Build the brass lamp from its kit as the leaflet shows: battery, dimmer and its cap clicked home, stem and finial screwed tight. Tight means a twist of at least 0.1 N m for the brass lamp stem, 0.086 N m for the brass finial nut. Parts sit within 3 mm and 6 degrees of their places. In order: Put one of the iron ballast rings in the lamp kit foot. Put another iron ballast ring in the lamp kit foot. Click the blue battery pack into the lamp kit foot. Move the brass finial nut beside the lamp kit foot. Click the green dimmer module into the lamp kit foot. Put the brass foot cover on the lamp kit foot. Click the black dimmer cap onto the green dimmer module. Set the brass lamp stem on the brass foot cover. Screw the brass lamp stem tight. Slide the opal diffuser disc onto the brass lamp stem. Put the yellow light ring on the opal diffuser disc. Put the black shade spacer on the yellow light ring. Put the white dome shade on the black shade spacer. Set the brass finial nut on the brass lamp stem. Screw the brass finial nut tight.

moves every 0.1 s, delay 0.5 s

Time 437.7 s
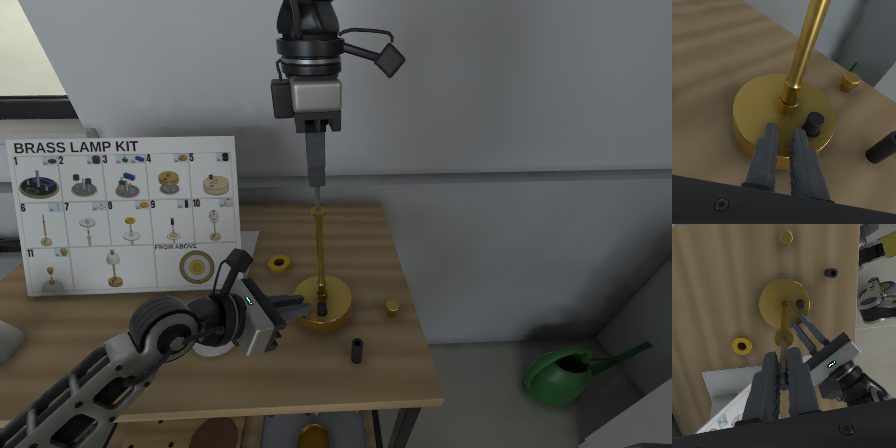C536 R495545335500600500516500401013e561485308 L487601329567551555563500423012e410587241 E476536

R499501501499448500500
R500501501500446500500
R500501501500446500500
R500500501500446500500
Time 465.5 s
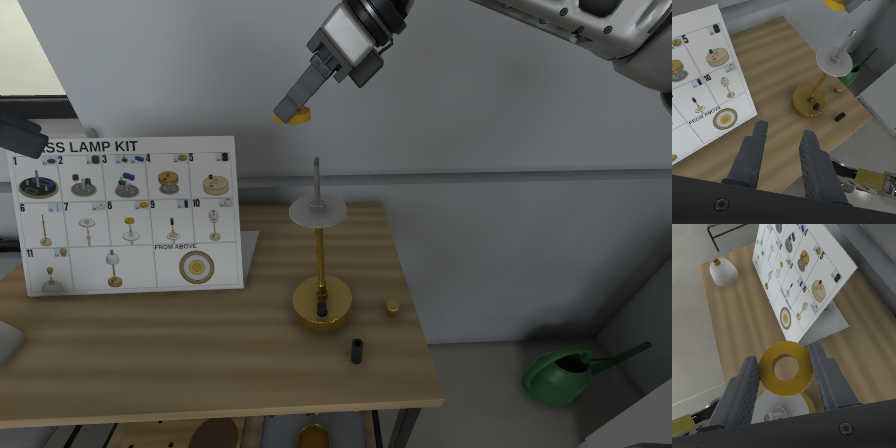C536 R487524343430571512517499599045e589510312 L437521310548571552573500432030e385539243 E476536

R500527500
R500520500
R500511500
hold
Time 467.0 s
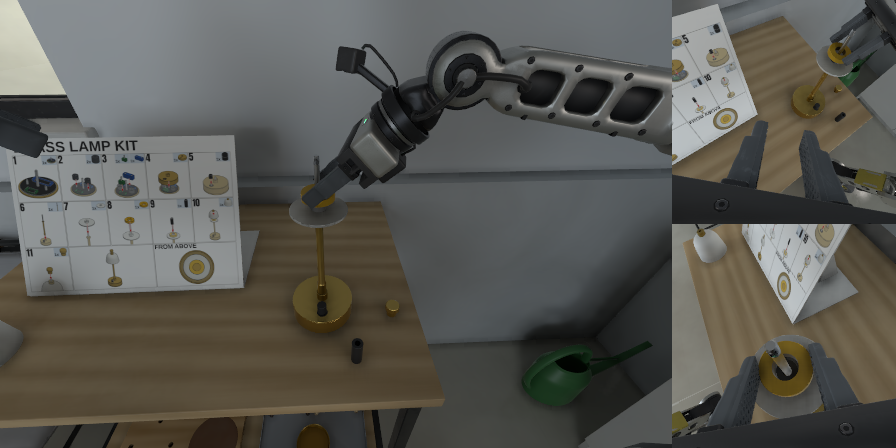C536 R493549336431570516522500598045e600521307 L437521310548571552573500432030e385538243 E476536

R500504500
R500505500
R500505500
R500505500
R500505500
R500505500e501498499
R500504500
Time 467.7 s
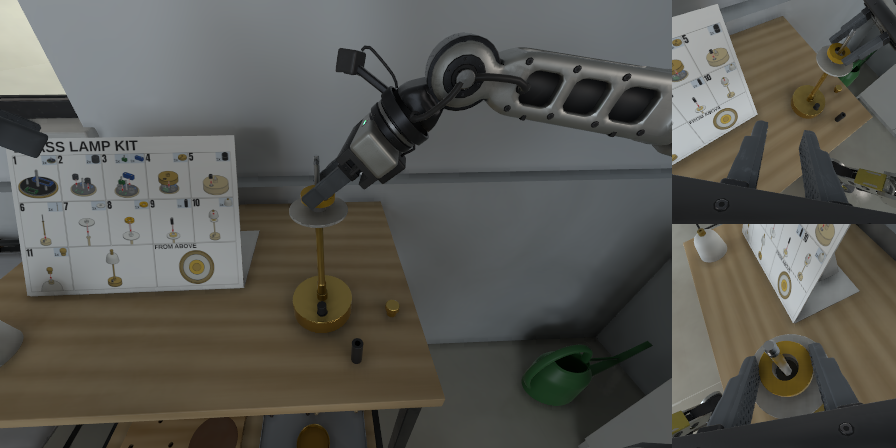C536 R493550335431571515522500598045e600521307 L437521310548571552573500432030e385538243 E476536

R500503499
hold
R500501500
hold
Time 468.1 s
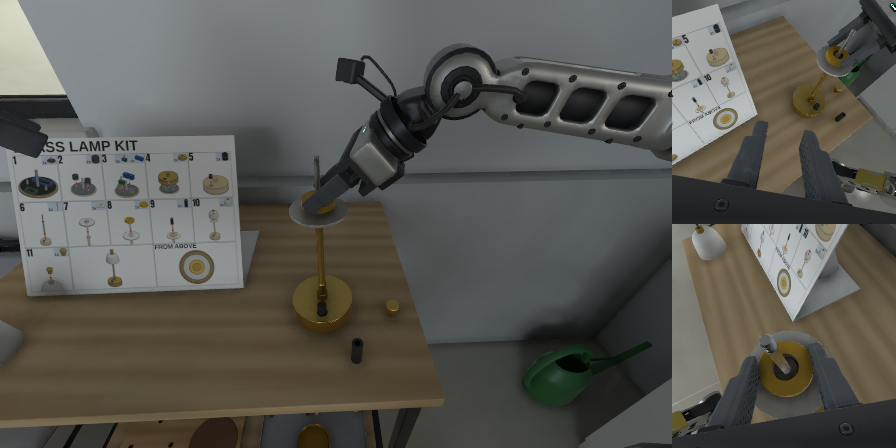C536 R493552336431571515522500598045e600522307 L437521310548571552573500432030e385538243 E476536

hold
R500501500500500500511 L508507500500501500512
R500499500 L519515501
R500488500 L530523501500502500500
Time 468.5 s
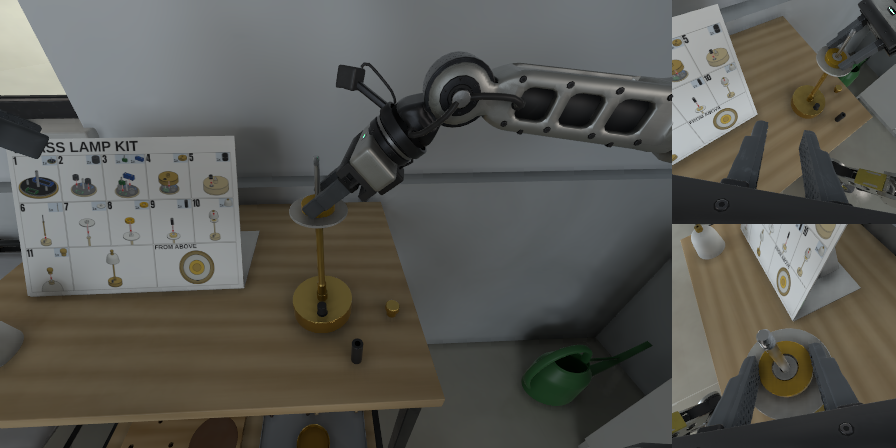C536 R493553335431570515522500598045e600521307 L437522310548571552573500432030e385538243 E476536

R500475500 L536528501500503500500
R500464500 L539531501500504500500
R500456501500501500500 L540532501500504500500e513520513
R504453501500504500500 L541533500500504500500
R509454501500507500500 L541534500500504500500
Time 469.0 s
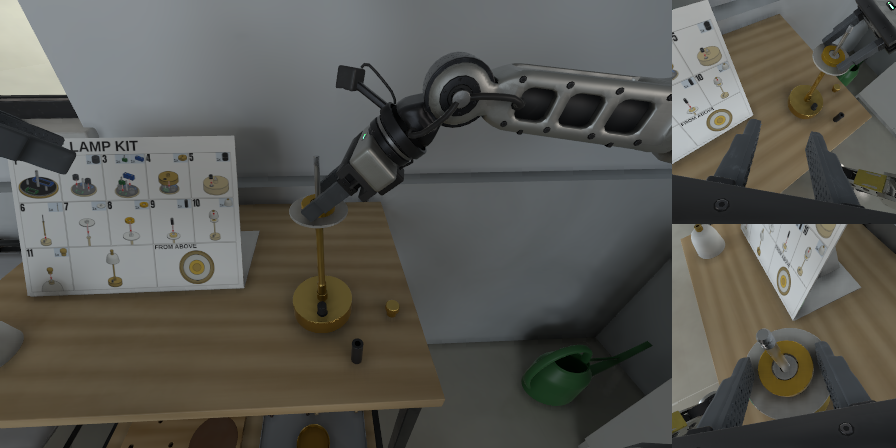C536 R493553335431571515522501598056e600521307 L442526310549571551572500431042e385540244 E476536

R519457502500512500500 L539534501500504500500
R528459503500516500500 L538534501500504500500
R532462503500518499500e510490486 L538535500500504500500
R532466503500517499500e508490487 L538536500500504500500
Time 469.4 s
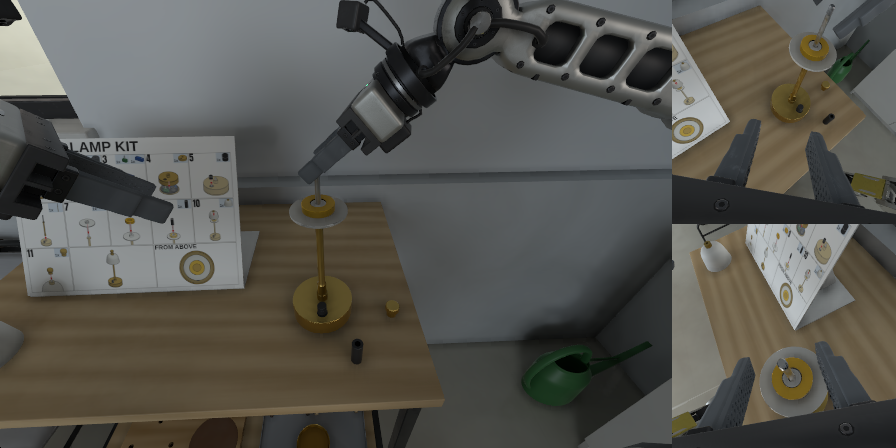C536 R494534336431570517524500597056e598516307 L461541310552571548568500427042e391550250 E476536

R529471503500515500500 L537536501500503500500
R524477502500512500500 L536536501500503500500
R514487501 L536537501500504500500
R505496500500502499500 L535538500500504499500
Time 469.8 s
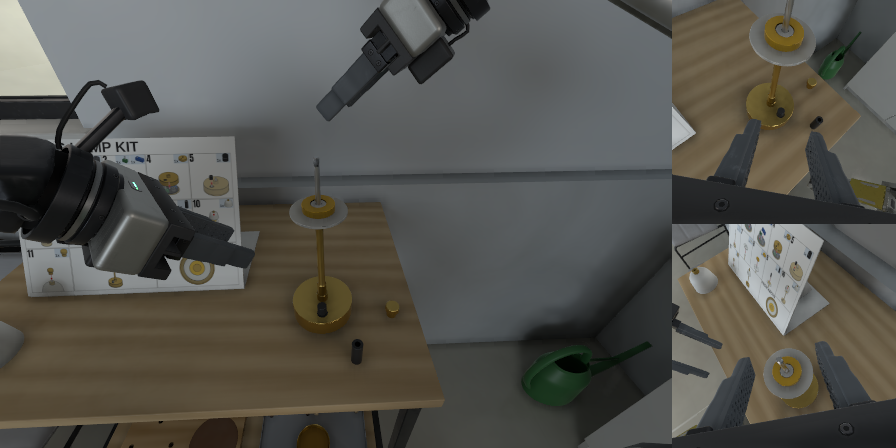C536 R503519336435570529541500591056e600512304 L476554310554571545564500423042e395556253 E476536

L533538500500504499500
R500500500500500500500 L530536500500503500500
R499500500 L525532501500503500500
L520529501500502500500
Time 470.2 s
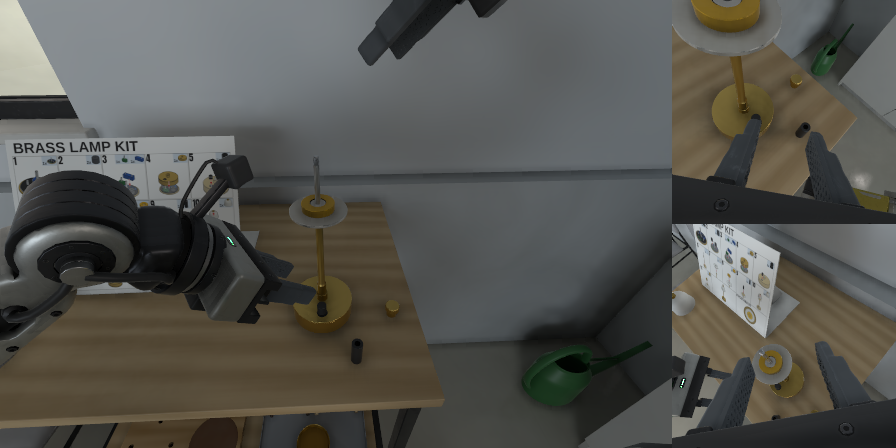C536 R514507337442571541558500581056e603509300 L491569311556571542560500420042e404564257 E476536

L514524500500502500500
R500500500 L509519499
L504511500
hold
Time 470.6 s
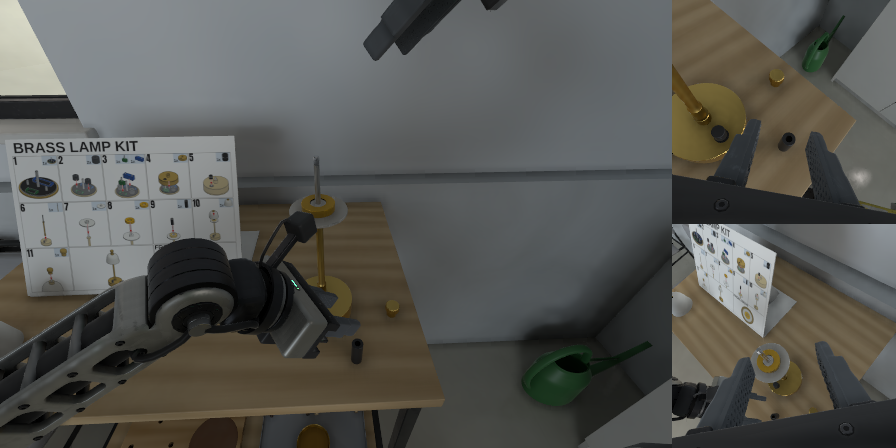C536 R514507337443571541559500581056e603509300 L506587311559571539555500417042e414574259 E476536

hold
hold
hold
R504499492 L500507500
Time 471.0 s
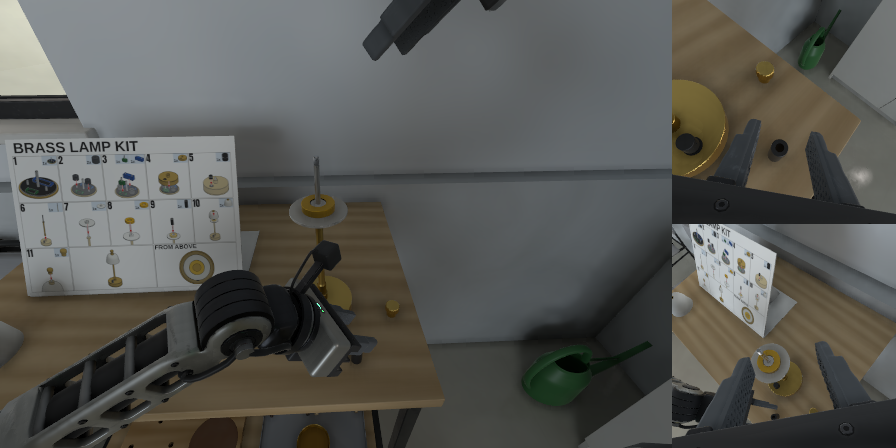C536 R514507337443571541559500581056e603509300 L511595311560571537554500416042e417577258 E476536

R507498484 L500514500501501500500
R511498476 L500517500
R513499472 L500517500
R513500472 L500514500
R511502476500500500500 L500510500
R507502486 L500506500
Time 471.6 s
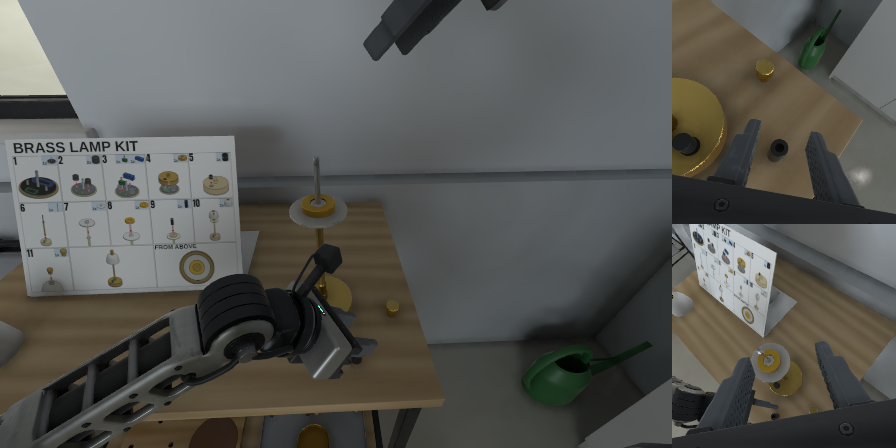C536 R515506335443571541559500581056e604510299 L511597311560571537553500415042e417579257 E476536

hold
R500500499
L500500500500500500466
hold
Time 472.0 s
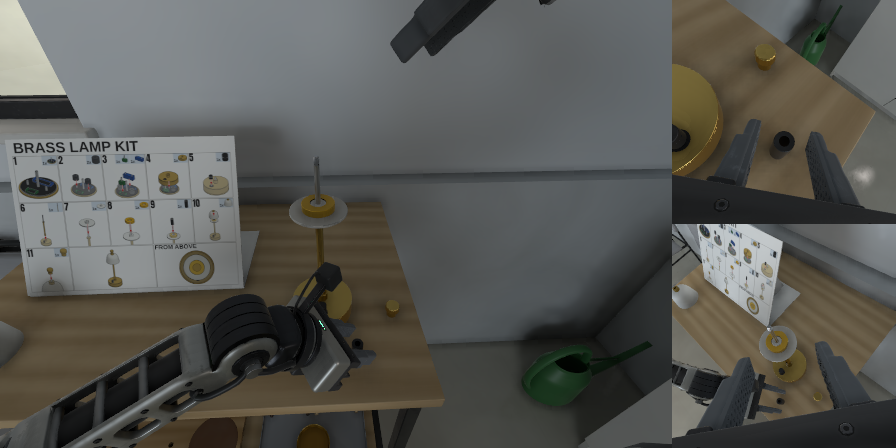C536 R520506324443571542559500581056e608513295 L511603311560571538553500415042e417581255 E476536

hold
hold
hold
hold
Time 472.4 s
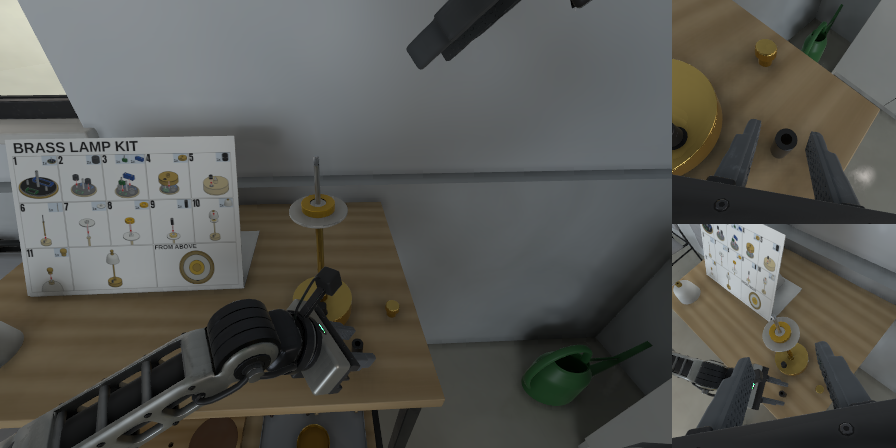C536 R522506322443571542559500581056e609513295 L511604311560571538553500415042e417581254 E476536

L500498500
L500489500
L500477500
L500465500
L500456501
L499452501
